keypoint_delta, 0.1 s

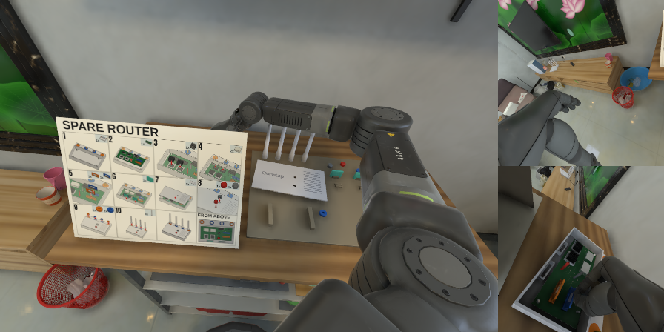R -65 474 537, 0 100 -1, -90 0 43, 0, tips 14 40 124, 17 49 125, 7 44 67, -9 40 60, -21 39 54. L -483 204 -154, 0 100 0, 76 0 -65, 96, tips 15 12 123, 21 -106 124, 4 -106 125, -13 -107 122, -28 -104 102. Base. Head -39 40. Camera 531, 5 71 71, 100 -7 0

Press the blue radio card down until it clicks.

R500496499504500499496500503t502506498i501495498m500500498r500500499l500501498 L501500499499500501499499501 B500500500
